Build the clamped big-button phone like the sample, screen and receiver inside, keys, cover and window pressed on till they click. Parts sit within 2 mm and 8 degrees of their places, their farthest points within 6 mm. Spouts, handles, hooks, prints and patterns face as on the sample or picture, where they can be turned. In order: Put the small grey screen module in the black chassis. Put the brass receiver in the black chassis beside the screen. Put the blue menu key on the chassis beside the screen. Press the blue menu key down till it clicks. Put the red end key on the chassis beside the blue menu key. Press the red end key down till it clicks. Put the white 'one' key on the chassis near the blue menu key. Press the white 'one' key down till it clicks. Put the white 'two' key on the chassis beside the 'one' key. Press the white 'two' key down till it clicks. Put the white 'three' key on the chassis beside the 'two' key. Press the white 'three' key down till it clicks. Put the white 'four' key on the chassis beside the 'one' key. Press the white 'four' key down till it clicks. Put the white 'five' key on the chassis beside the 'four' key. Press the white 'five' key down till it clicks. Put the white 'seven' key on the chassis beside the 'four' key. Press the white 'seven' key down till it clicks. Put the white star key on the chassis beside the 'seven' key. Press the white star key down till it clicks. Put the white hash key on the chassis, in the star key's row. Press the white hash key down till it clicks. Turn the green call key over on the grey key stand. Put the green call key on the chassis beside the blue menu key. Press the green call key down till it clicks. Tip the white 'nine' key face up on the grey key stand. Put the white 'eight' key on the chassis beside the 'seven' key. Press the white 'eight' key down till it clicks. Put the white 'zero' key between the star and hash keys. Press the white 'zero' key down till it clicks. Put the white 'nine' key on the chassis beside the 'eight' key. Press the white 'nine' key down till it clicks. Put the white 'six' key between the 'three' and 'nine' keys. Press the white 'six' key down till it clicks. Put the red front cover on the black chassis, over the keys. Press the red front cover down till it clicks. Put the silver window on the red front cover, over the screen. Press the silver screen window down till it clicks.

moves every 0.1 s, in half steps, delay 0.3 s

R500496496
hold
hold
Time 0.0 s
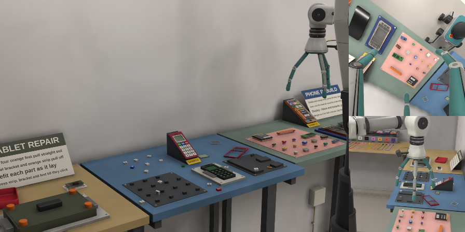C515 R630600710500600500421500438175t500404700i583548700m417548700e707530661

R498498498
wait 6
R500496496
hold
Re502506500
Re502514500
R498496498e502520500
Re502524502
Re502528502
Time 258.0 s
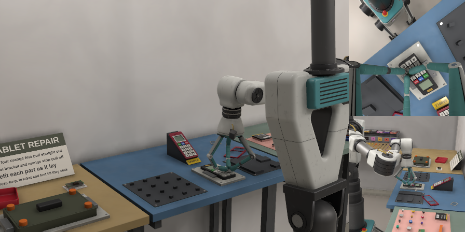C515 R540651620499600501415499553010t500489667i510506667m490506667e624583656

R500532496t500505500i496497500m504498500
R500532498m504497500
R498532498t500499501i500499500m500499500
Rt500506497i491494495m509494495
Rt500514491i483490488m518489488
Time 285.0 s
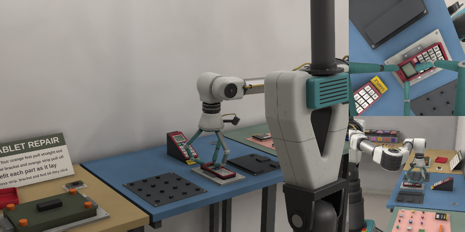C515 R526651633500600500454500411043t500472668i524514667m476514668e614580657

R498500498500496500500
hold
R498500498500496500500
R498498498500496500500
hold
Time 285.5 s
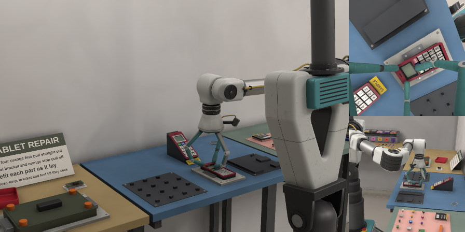C515 R526652633500600500455500411043t500472668i524514667m476514668e614580657

R498498498
hold
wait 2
R500494498
R500488498t500499499i501501500m498501499
R498478496500504502500
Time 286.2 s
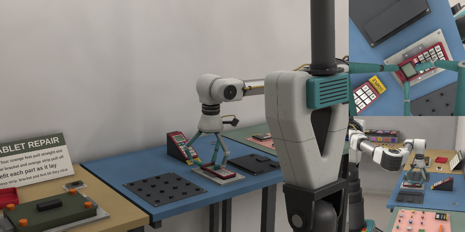C515 R526652633500600500457500410043t500472668i524514667m476514668e614580657

R497470492498510504500t500499500m499501500
R494452483497520506500
R490438477495530508500
R487438472493538507500
R485450468491542509500
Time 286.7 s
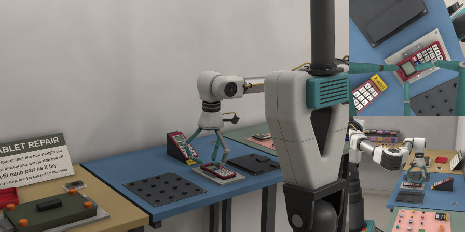C515 R525649632499600500455499411046t500471667i525515667m475515667e614579657

R486468466489544509500
R486484466489544509500t500497505i502501505m497501505
R486492466489542509500t500492520i507504520m493504520
R485500468489540507500t500484529i511506530m489506530
R489504475491532505500t500489522i512506523m489506523
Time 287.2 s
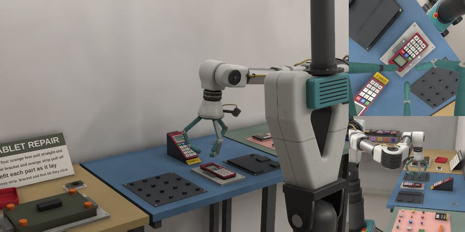C515 R522639626492600495431491428048t500470669i526515668m474515669e615577658

R490512481493524505500t500494510i508505512m492505511
R493522487496514504500t500496503e510512497
R497532494m498501501
R498536496
R500534496
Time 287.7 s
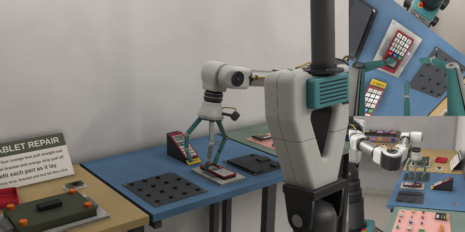C515 R520641622487599492418484445083t500454698i542525699m459524699e615580657

R500532496t500499501
Rt500498502
Rt500496503
hold
Rt500495503
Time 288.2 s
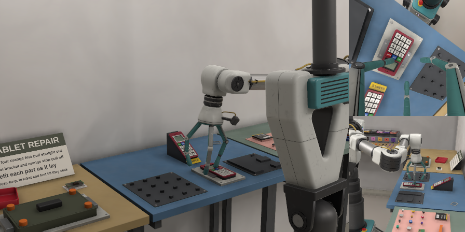C515 R520643622488599493417486446083t500454697i542525700m458524699e615581657

Rt500494503
Rt500493503
Rt500493504
Rt500492503
Rt500492503
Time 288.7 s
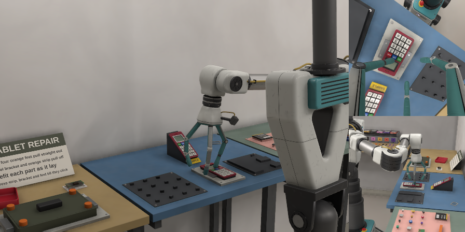C515 R520643622489599494417488446083t500454698i542525700m458524699e613580657

R500518496
R500496496
R502482504493498507500t500504496i495497500m505497500
R506478519495496506500t500512480i491494487m510494487
R511476545500490504500t500512482i490494482m510494482
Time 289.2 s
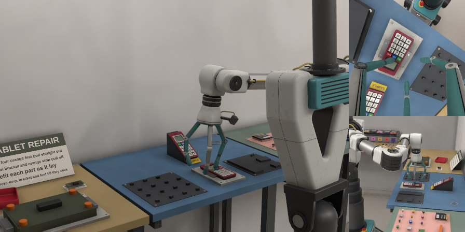C515 R520643622489599494417488446084t500453701i542525700m458524699e613580657

R518480578504484502500t500510476i491494473m509495473
R520488609504478498500t500504486i492496479m505497483
R524494631506476497500t500505488i497498487m503498487
R527496640507474495500t500501499i501500500m500500499
R526498644509472495500t500506495i495497497m506497495
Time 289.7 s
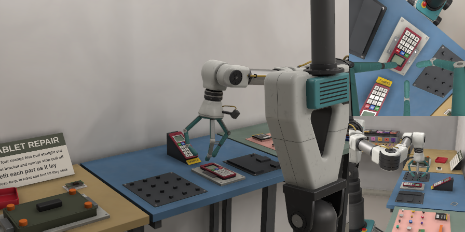C515 R522640632488599492421486440050t500468672i526515672m473516672e619578657

R526498644509472495500t500502499i498499499m501499499e520482500
R528498646509472495500t500503499i496498498m504498498e510482501
R528500646509472495500t500499501i502501501m499501501e502484502
R528504646509472495500e492490503
R526516646507472495500e482496502
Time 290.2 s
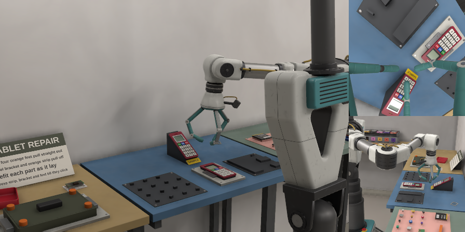C515 R526640658492600494432490427041t500473667i523513667m477513667e623575657

R526534646507472495500m499500500
R526550644507472493500
R527564638507472493500
R523562619507476495500
R518550593506482497500
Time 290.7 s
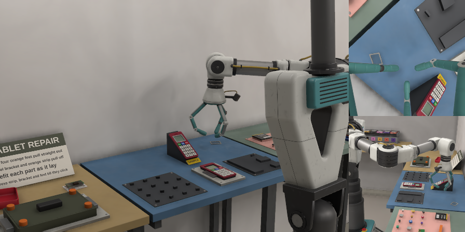C515 R531643688496600497447495415043t500472668i524514668m476514668e621573658

R514532558506488499500
R507516529
hold
hold
hold
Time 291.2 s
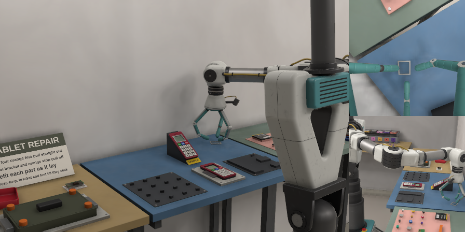C515 R535653708499600499459499409043t500472668i524514668m476514668e613576658

hold
R500504496
R502508496
R502514496
R502514496
R500512496
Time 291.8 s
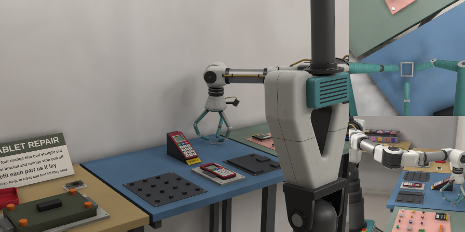C515 R536654710499600500460500408043t500472668i524514668m476514668e613577658

R500508496
hold
hold
hold
Rt500505500i495497500m505497500
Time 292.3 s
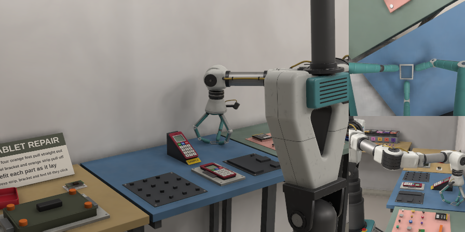C515 R536657709499600500460500408043t500472668i524514668m476514668e613578657

hold
Rt500505500
Rt500505500i499500500m501500500
Rt500505500
Rt500505500
Rt500502498i496496497m504497498
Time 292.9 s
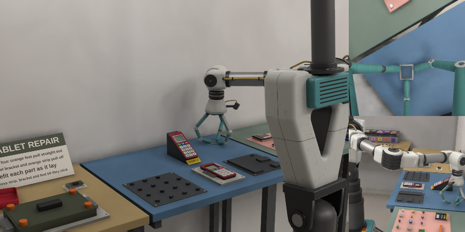C515 R536657709499600500460500408034t500477668i521512668m480512668e613578657

Rt500502498i495495497
hold
hold
R500494498
R500490498
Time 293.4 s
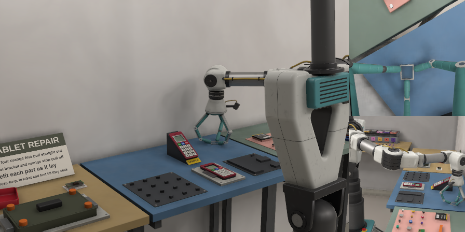C515 R536657709499600500460500408034t500478668i521513668m480512668e613578657

R500486498
R498482498
hold
hold
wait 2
R498486482500496498500
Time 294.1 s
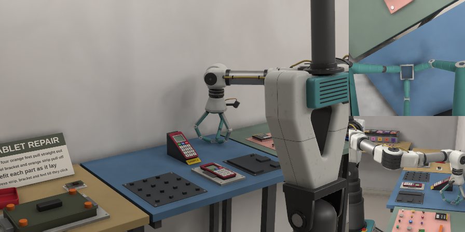C515 R536656709499600500460500408034t500478668i521513668m480512668e613577658

R496474463500494498500
R492462427500488500500e530484503
R487458396500484500500
R484468369500478500500i498497499
R482480355498476500500
R481490347498474500500
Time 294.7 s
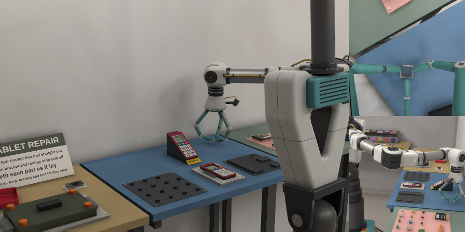C515 R535653705500600500462500407031t500478668i519513667m483510666e615576658

R481496345498474500500
R481496345498474500500
R481498345498474500500e496504500
R481498345498474500500
R481498345498474500500
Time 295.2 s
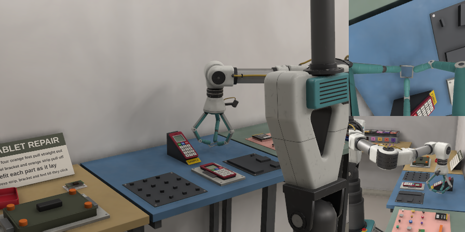C515 R532649678500600501477501403030t500478668i519513668m483510666e622576658

R482498349498474500500
R483500357498476500500
R486504386498480500500
R489510414
R494508449500492500500
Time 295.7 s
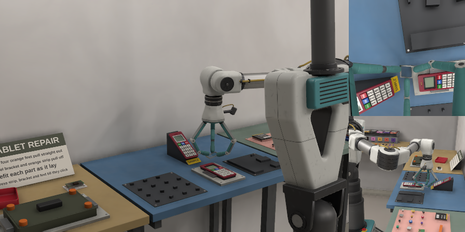C515 R528649648500600500495500400030t500478668i519513668m483510666e620577657

hold
hold
R500500496498500500500
hold
hold
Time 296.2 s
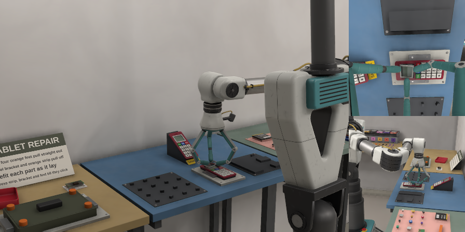C515 R527650632500600500504500400030t500478668i519513668m483510666e615580657

R498500498499496506500
R498502496499492510500
R498502496499490512500
R500502496497490510500
R500502496
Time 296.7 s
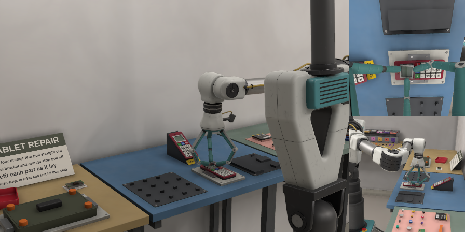C515 R527651632499600499505499400030t500478668i519513668m483510666e615580657

hold
R498500496
Ri499497500
Rt500501500i500499500
Rt500499500i500501500
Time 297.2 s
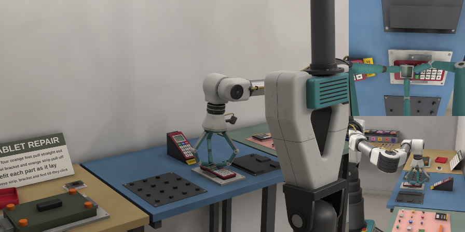C515 R526652631494600497510498401030t500478668i519513668m483510666e619581657

Rt500498500i501501500m499501500
R498498498t500498500i502501500m498501500
Rt500496500i504502500m494503501
Rt500495500i504501500m493504501
R500498498
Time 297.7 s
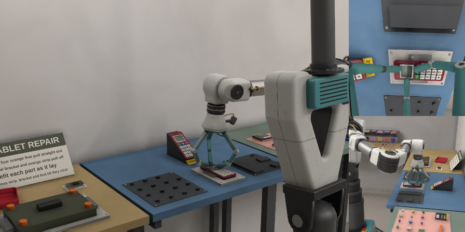C515 R526652631493600497510498401032t500476668i520513668m483510666e619581657

hold
hold
hold
hold
R500490498
R500484498t500503500i497498500m502499501
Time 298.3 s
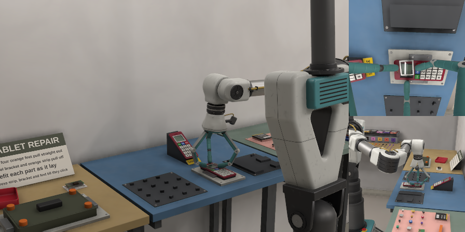C515 R526652631493600497510498401044t500471668i524514668m476514667e619581657

R502484498502500496500t500509500i492495500m507496501
R506490501503500492500t500512500i489493500m510494500
R508496501505500490500t500501499i499499499m501499499
R508500501505500489500t500507497i492495496m508495496
R506500501t500503500i497499500m502499500
Rt500504501i496498501m504498501
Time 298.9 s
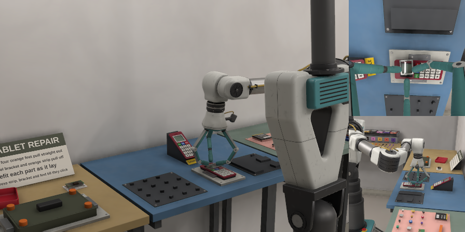C515 R527650631496600498510499401025t500481668i516509668m483509668e618580657

R502500498t500501500i499499500m501500500
R502502496t500509495i490494494m511494494
Rt500502500i500500501m501499500
R500504498t500502500i497499500m503498500
R500506498t500496503i506503503m495503504
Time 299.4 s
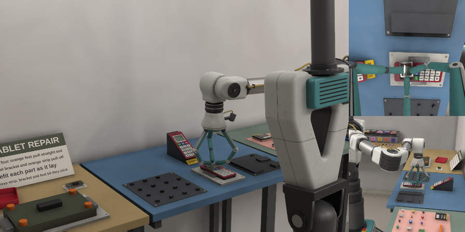C515 R528650632500600500510500401012t500486665i510506665m489506665e616580657

R498508498i503502501
R498506496500504500500
R496504496500508500500
R494500495500510500500
R494500495500512500500
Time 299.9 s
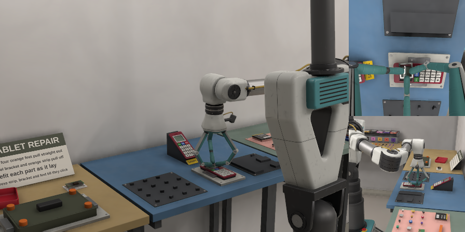C515 R528652632500600500510500401015t500486667i512507667m488507667e616581657

R492500495500512500500
R494500495500510500500t500499501
R494498495500508500500
R496498496500506500500
hold
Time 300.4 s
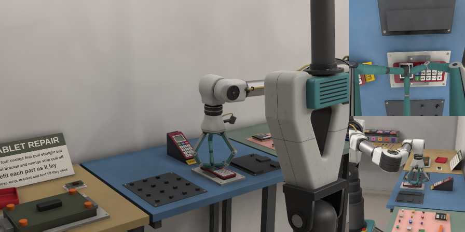C515 R527652632500600500503500400015t500486667i512507667m488507667e615581657

R498500496
R498500496500502500500
hold
hold
R500500498
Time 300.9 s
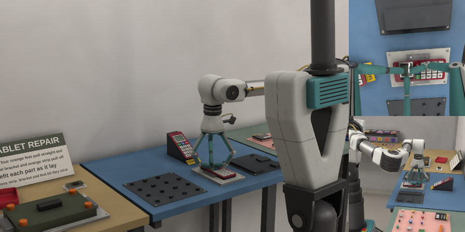C515 R527652631500600500500500400016t500486667i512507667m488507667e615581657

hold
Rt500500501
hold
hold
Rt500499501
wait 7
Rt500498501
R500496498
R500492498t500498502
R500484498500494500500t500493501i505502500m495503500
R500478498500484500500t500486501i510505500m491505500
R502476500500462502500t500489499i510506500m490506500
R504482500498436504500t500495499i506504500e518482502
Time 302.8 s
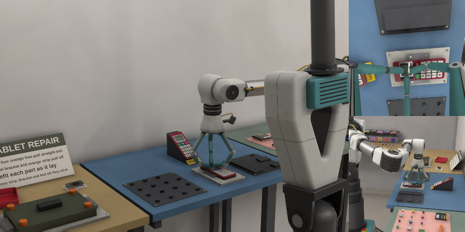C515 R527652631500600500499500400017t500484669i512507667m488507667e615581657

R506490501497412506500e526482503
R506494501497396508500
R506498501499388508500t500501500
R508498503501388510500
R506502501501398510500
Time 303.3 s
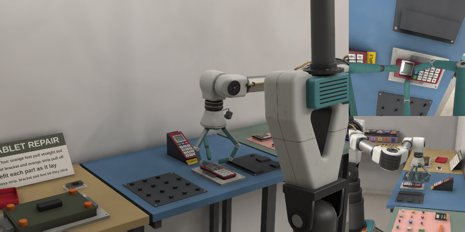C515 R527649632498600498535499406041t500473668i523513667m477513668e616578657

R506506501501420508500
R502510498501446506500
R500508498502470502500
hold
hold
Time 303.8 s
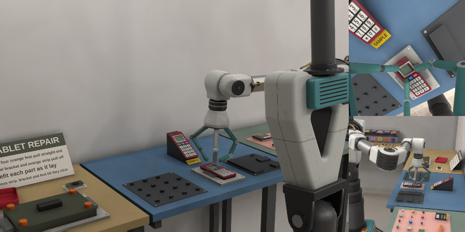C515 R528649632494600495586503449040t500474668i523513667m477514668e621577657

R500498498500498500500
hold
hold
hold
R500502498
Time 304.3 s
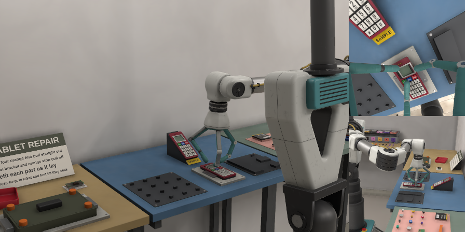C515 R528650632494600495590504457040t500474668i523513667m477514668e622578657

R500506498
R498506498
R496504496
R495500493
R493500491
R491498491
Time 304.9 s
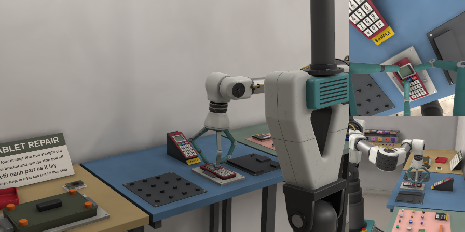C515 R528651632494600495590504457040t500474668i523513667m477514668e622578657

R491498491
R491498493
R493498493
hold
hold
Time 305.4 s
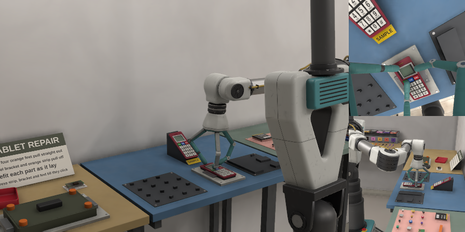C515 R527652631494600495590504457040t500474668i523513667m477514668e620579657

hold
hold
R496498496
hold
R496498496
hold
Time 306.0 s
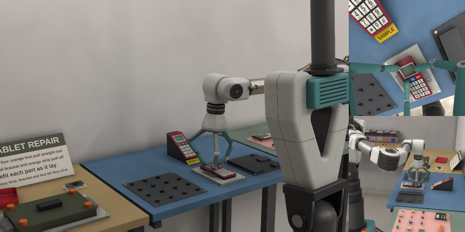C515 R526652631494600495590504457040t500474668i523513667m477514668e619579657

hold
R500492498
R502488498t500503500i498499500m502498500
R504490500505500492500t500509500i493496500m507496500
R506494501509500487500t500505500i497498500m503498500
R504500500509500487500t500506497i493496497m508496497
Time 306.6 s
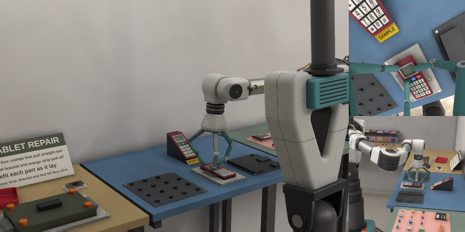C515 R526651630494600495590504457040t500474668i523513667m477514668e619579657

R502504498t500502500i499499500m502499500
R502514498t500504501i496498501m504498501
R500524498t500503502i497498502m503498502
R500532498t500505497i493496497m507496497
R500534496t500509495i489494494m511493494
